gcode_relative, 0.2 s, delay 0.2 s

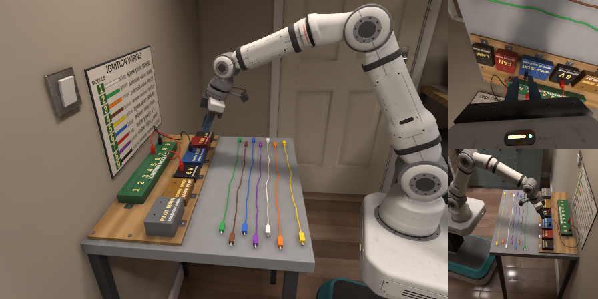R 696 -11 979, 39 1 -92, -49 85 -20, 19. Base. Camera 279 785 1350, 36 -81 -46, -92 -39 -4

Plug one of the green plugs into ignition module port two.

G91 G1 X-14.6 Y-19.6 Z8.2 A-9.3 B6.7 C7.7 S18.5
